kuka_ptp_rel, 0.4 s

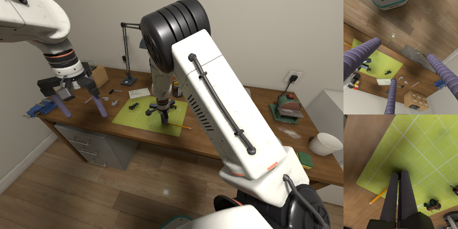R joints 131 -8 -12 97 33 -45 40, 615 -285 16, -3 -3 -100, 73 68 -4, 11. L joints 157 1 33 91 10 -84 59, 560 21 320, 0 0 -100, 0 100 0, 116. Torso joints 624. Camera 125 -42 634, 60 -36 -71, -51 -86 0

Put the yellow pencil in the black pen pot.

R: PTP_REL {A1 1.03, A2 0.42, A3 -0.03, A4 1.06, A5 -0.42, A6 0.18, A7 -1.11}
R: GRIP(14.2)
